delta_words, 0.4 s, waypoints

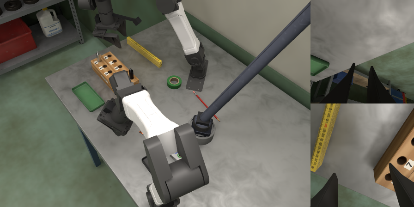R -142 715 899, 7 100 1, -21 3 -98, 75. L -119 748 464, -49 85 19, -33 2 -94, 22. Camera 833, 0 79 61, 100 0 0

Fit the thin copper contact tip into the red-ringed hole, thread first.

L right 94 down 37 away 44 tipaway 7 cw 2 tipleft 14
